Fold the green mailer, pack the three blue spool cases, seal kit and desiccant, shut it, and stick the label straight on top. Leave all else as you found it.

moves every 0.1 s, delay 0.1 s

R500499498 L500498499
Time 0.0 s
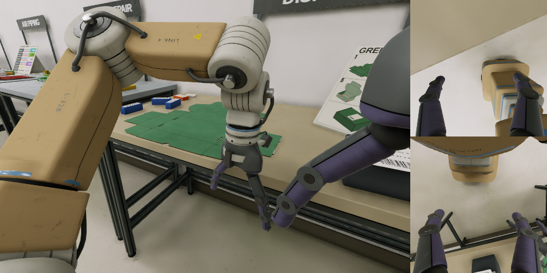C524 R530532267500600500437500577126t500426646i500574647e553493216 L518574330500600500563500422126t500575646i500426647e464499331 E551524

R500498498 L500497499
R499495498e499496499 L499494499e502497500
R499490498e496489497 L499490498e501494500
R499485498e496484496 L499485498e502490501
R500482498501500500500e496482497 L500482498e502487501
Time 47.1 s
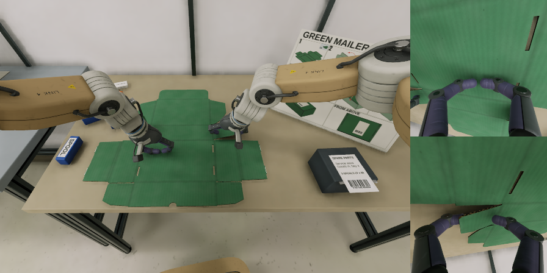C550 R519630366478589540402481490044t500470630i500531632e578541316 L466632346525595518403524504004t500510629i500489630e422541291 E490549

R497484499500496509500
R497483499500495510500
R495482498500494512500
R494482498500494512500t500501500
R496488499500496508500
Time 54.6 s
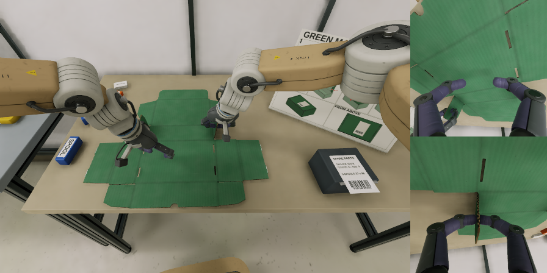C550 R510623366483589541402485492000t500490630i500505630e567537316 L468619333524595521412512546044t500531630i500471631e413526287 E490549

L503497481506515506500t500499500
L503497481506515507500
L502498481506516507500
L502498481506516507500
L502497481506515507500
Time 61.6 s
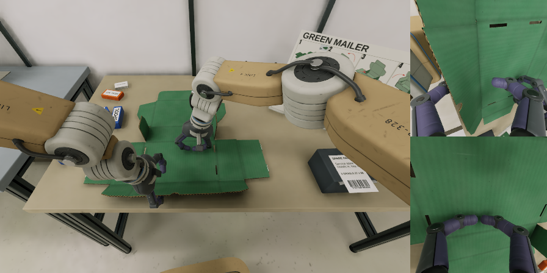C550 R490633349477597505403477497004t500490629i500511631e545546312 L473624318521594526498474597048t500530630i500466631e416524289 E490549

Rt500492506 L502488531489500495500
L501495532493500496500i500510497
L500501532496500497500i500511497
Rt500492507 L500508532498500497500i500511497
R501510498t500491507 L500512527500500497500i500511497
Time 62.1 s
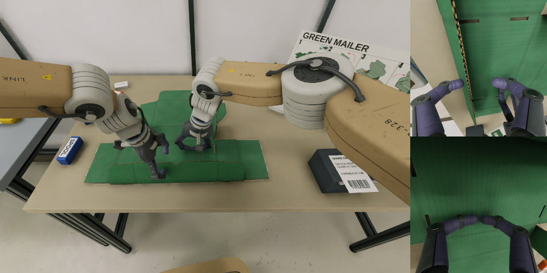C550 R490633349476597505403476497004t500490629i500511631e545546312 L473623333528595513497487599045t500530630i500468630e419528290 E490549

L500502506501500500500i500511497
R501511497 L500490485502499502500i500510499e496486497
L501488473502499503500e491481495
Rt500490507 L500492470503499504500i500503501
L498495471504499504500i500500501
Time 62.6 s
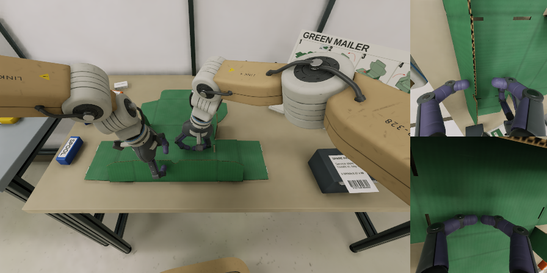C550 R490633349476597505403476497004t500490629i500511631e545546311 L473621326525595516497484599036t500530630i500478628e417524289 E490549

L495496472506499504500i500498502
Rt500489507 L487492475505500504500i500497502
L479488478504500504500i500495502
L471485478502499504500i500495501
L468486477500499503500i500496500
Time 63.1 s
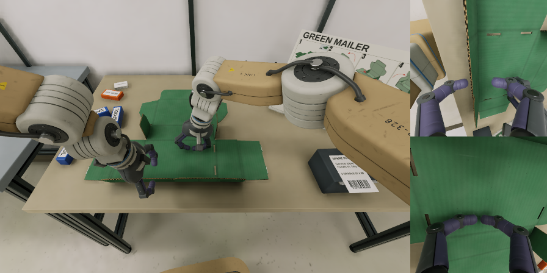C550 R490633349476597505403476497005t500490629i500511631e545546311 L464616314519595525497475597041t500530630i500473631e409517285 E490549

L467490474
L469495470499500502500e473491483
L470499467i500499500e472497483
Rt500490506 L473504468e468510484
L478512475497500500500
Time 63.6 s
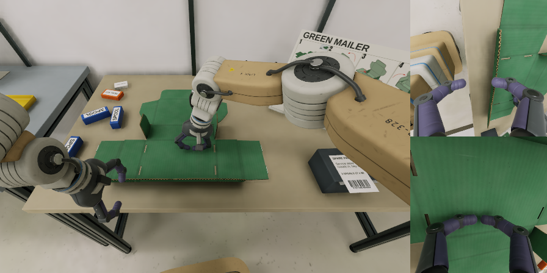C550 R490633349476597505403476497005t500489629i500511631e545546311 L447615298517595525497476597043t500530630i500470630e392515275 E490549

L485521485496500500500
L491529495494500500500e490532501
L494532504494500501500e494534504
L492525513495500500500
Rt500491506 L491513521497500500500
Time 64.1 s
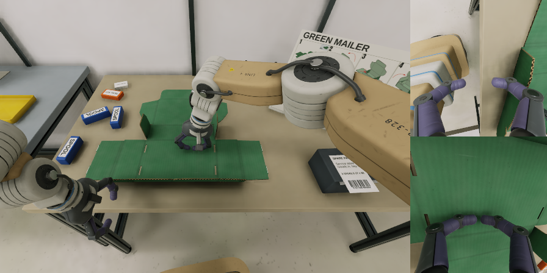C550 R490633349476597505403476497005t500489629i500511631e545545311 L441629297517597515497485599043t500530630i500470630e387529275 E490549

L492499528
L497490534502500500500
L508485534506500500500
Rt500492506 L520485529510500501500t500496500i500504500
L530487521512500501500t500496499i500504499
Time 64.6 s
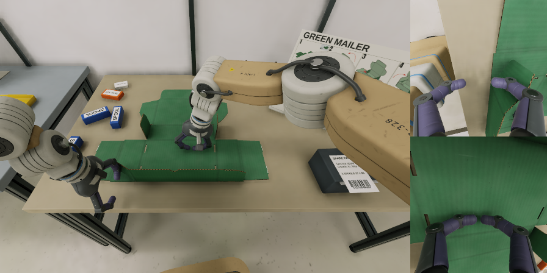C550 R490633349476597505403476497005t500489629i500511631e545545311 L443625313517596521497479598041t500529630i500471630e391528278 E490549

L534490513511500501500t500494498i500509497
L530494507507500500500t500492497i500513495
L525496504t500492497i500513495e520499511
L518499502497500500500t500492498i500510496e518497509
L513499502493500500500t500493499i500508498
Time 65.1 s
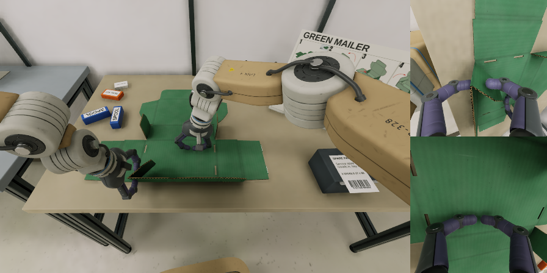C550 R490633349476597505403476497005t500489629i500511631e545546311 L456623318516594530497471596016t500518627i500485626e401527284 E490549

L510499502491500500500t500496500i500505500
Rt500493505 L509499501492500500500t500497500i500505500
L507499500494500500500t500499500i500502500
L507499499496500500500t500494499i500507499
L506499498i500507498
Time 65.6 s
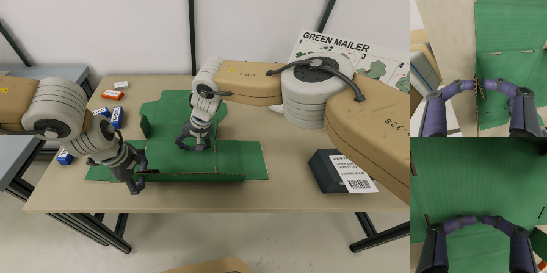C550 R490633349476597505403477497005t500489629i500511631e545546311 L460623318516597518497483598007t500513627i500489626e406527286 E490549

L506500497t500493498i500509497
L506500497t500495499i500508498
L506500497t500496499i500506499
L507500497t500497500i500504500
Lt500498500i500502500
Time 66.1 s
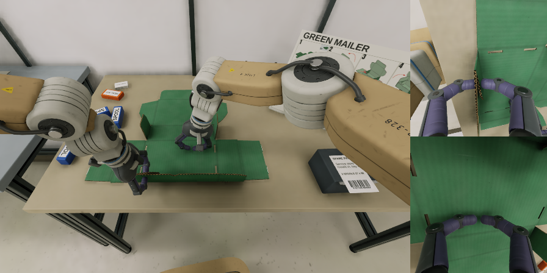C550 R490633349476597505403477497005t500489629i500511631e545546311 L461623317516597517497483598005t500511628i500490628e408527287 E490549

Rt500494505 Lt500499499i500501499
L501500500t500501499i500500499
L500500501t500503499i500498499
L498499501500500500500t500501500i500500499
L497499501t500502500i500499500
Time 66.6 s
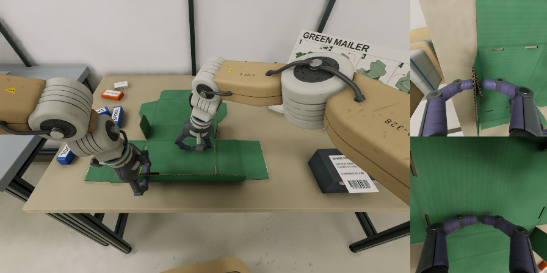C550 R490633349476597505403477497004t500490629i500511631e545546311 L461623318517597517497483598010t500514628i500487628e407527287 E490549

L496499502t500508502i500493500
L495499502501500500500t500510503i500491501
L495498501502500500500t500509503i500491502
L494498499505500500500t500511502i500488502
L493499498508500501500i500493501
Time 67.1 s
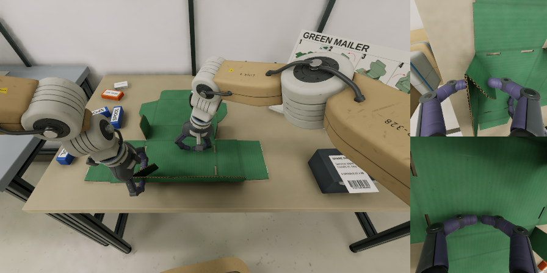C550 R490633349476597505403477497004t500490629i500511631e545546311 L458623318517596521497479598033t500526631i500476630e404527285 E490549

L492499497509500501500t500511500i500494501
L491498497509500500500t500508499
L489498497506500500500t500501498
L489499497503500500500t500495499
L488500499500500500500
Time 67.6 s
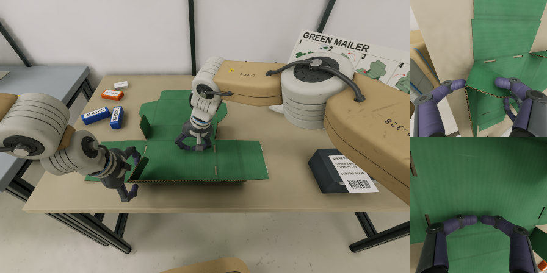C550 R490633349476597505403477497004t500490629i500511631e545546311 L453623318516593533497467594047t500534630i500470631e398528282 E490549

L486501499497500500500
Rt500494505 L485501499495500500500
L486500499495500500500t500499500
L492499499
hold
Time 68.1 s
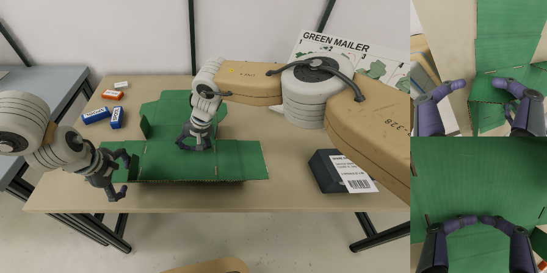C550 R490633349477597505403477497004t500490629i500511631e545546311 L446623317517595527497473596043t500530630i500470631e393528279 E490549

hold
L501499500
R501508496t500487504i500506500 L500496500t500493500i500506500
R503492495500499502500t500474503i500517500 L498480500499500500500t500487500i500512500e499485496
R507474493501497502500t500470503i500518500 L498462501t500488500i500512500e499471492
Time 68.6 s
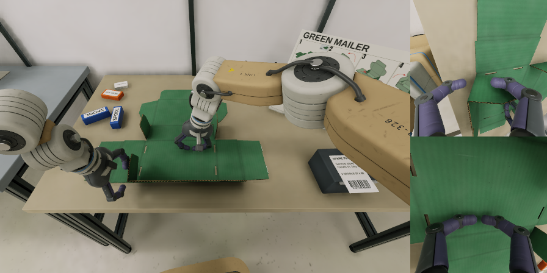C550 R490632348477597504403477496019t500481631i500517631e546545311 L445620317517595526497474596032t500524630i500475631e392525278 E490549

R513463490503493502500t500475501 L505458504499499499500t500492500i500512500
R519466485504490500500t500498500 L513466508498498498500t500495500i500506500
R523472482505486499500t500507499 L523477517496497497500t500495500i500506500
R525476481506484498500t500510499 L531487523494497496500t500505499i500503498
R525479480506483497500t500506498 L537496526494496494500t500501498i500509496
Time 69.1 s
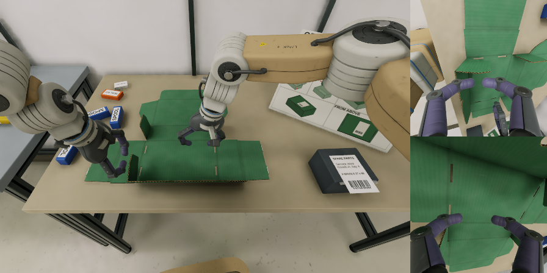C550 R499616341476597508406479475046t500467631i500530631e564533315 L453606324520596522492480598011t500515630i500487631e399516279 E490549

R525480479506483497500 L538501526494495494500t500500499i500502499
R522484478506483497500 L535511523495495494500t500494499i500505498
R518488477506483497500 L532520520495495493500t500496501i500498502
R513493476505483496500e509490498 L527530516495494493500t500498500i500503500
R509497475505483496500e504491498 L523536513495494494500t500496498i500507497
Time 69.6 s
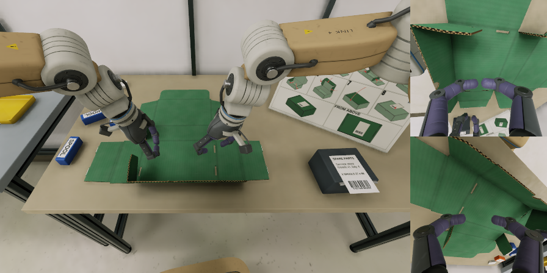C550 R509609330478597513417488445043t500470630i500530631e575526314 L471614336529595513481493598004t500512629i500491629e416527288 E490549

R507500475504483496500 L518536509496495496500t500499501i500498501
R507500475504483496500 L514534506498496496500
R507500476504483496500 L509530503
R506500476504483496500 L504525500500499499500
R506500475504483496500 L502515499
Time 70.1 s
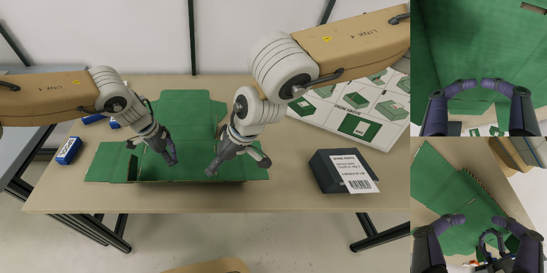C550 R513610317480597514438499422043t500470630i500530631e576523314 L479630339534594509476499597005t500511630i500490630e425541291 E490549

R506500475505483496500
R507500475505482496500
R507501476504483496500
R506503477503484496500
R506505478503483496500
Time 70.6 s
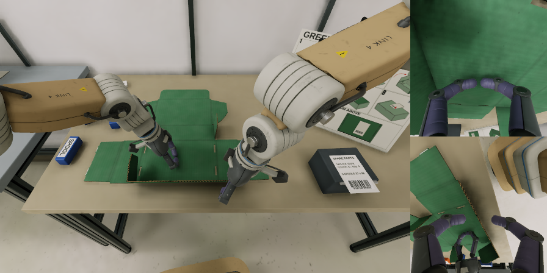C550 R516611305482597517466510406043t500470630i500530631e572522314 L479632339534594509475499597005t500511630i500490630e425542291 E490549

R507511481502483496500e495505502
R507518484501482496500e497512503
R507523487500482497500
R507523490499484497500
R505515494499490498500
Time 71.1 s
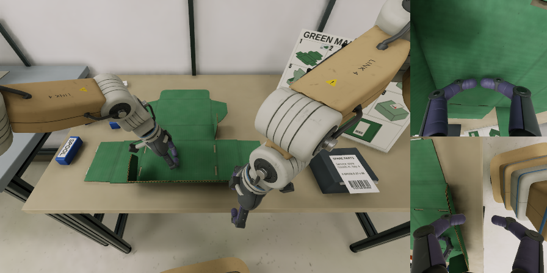C550 R520621297483598512498512401043t500470630i500530631e571529315 L479632339534594509475499597005t500511630i500490630e425542291 E490549

hold
hold
hold
L500501498
L500503498
L500505499
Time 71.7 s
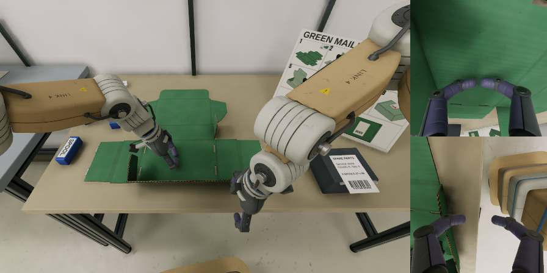C550 R521622297483598511501512401043t500470630i500530631e571530315 L479633339534594509475499597005t500511630i500490630e426542291 E490549

L500506499
L499508498
L499510498t500501501
L499511497t500499500i500503500
Lt500497500i500506499
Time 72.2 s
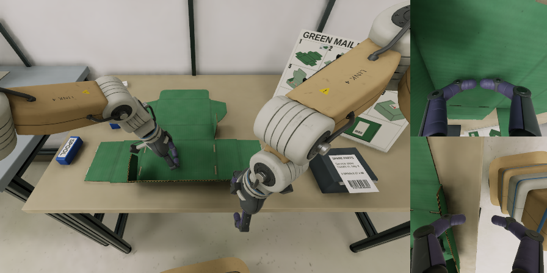C550 R521622297483598511501512401043t500470630i500530631e571530316 L479634340534593510475499597005t500510628i500489628e426543292 E490549

Lt500494499i500510497
R499499499 Lt500494498i500511496
Lt500496500i500506498
L499509495t500498501i500503500
R500503500501500500500 L499511495t500500503i500501502
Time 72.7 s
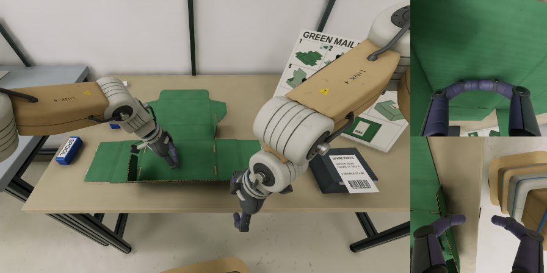C550 R520622297483598511501512401043t500470630i500530631e571530316 L479634341534593510475498597000t500507625i500495625e426544291 E490549

R501516504502500500500 L499512495i500500502
R503523510502500501500 L499513495i500500503
R507515518502500501500 Li500499503
R507503525502500501500
R503492531503500500500t500499500 Li500500503
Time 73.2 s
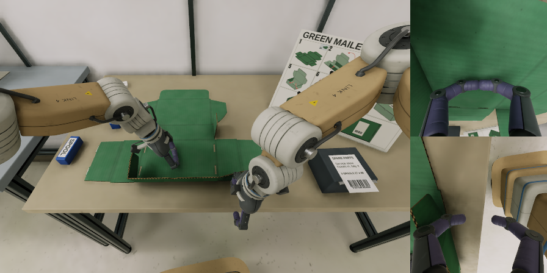C550 R522630304483597515501515401043t500470630i500530631e577537316 L479634341534593510475498597000t500507624i500494624e427544292 E490549

R494486532505500500500 Li500501503
R482485528509500500500e484487501
R472486522511500500500t500502500i500498500e469488501
R468489513512500500500t500506499i500494498e460492500
R470493506509500500500t500508498i500490496
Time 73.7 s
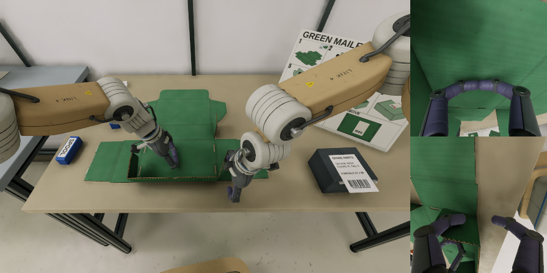C550 R515623318482595527501528404041t500471630i500529631e568532316 L479634341534593510475498597000t500507624i500494624e427544292 E490549

R475496503t500510497i500486494
R482498501499500500500t500508497i500487495
R486498501494500501500t500506498i500490497 L499513494
R488497503491500501500i500490497
R490498504491500500500t500501500
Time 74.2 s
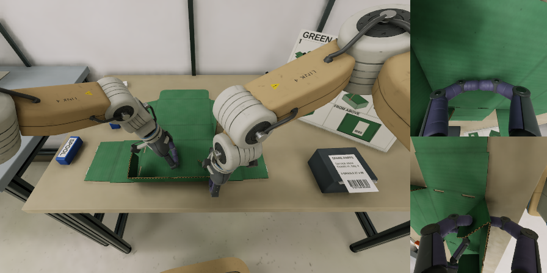C550 R505623320483595527501528404021t500483626i500520628e561532316 L479634341534593510476498597000t500507624i500494624e427544292 E490549

R491498503492500500500t500504500i500486495
R492498501495501501500t500504500
R493498501497501501500t500505500i500486495
R494499498t500505499i500490497 L499514494
R495498497t500505499i500494499
